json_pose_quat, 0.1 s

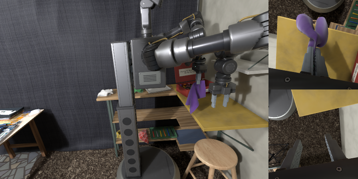R 402 -232 172, 0 0 -100, 100 3 0, 50. L 367 -29 236, 0 1 -100, -3 100 1, 3. Base. Camera -5 -902 548, -5 93 -36, 100 2 -8
{"right": {"position": [0.402, -0.232, 0.172], "rotation": [0.000, -0.696, -0.718, -0.001], "gripper": 0.050}, "left": {"position": [0.367, -0.029, 0.236], "rotation": [0.000, 0.013, -1.000, -0.003], "gripper": 0.003}, "base": [0.000, 0.000, 0.000]}

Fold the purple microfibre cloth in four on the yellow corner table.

{"left": {"gripper": 0.005}}
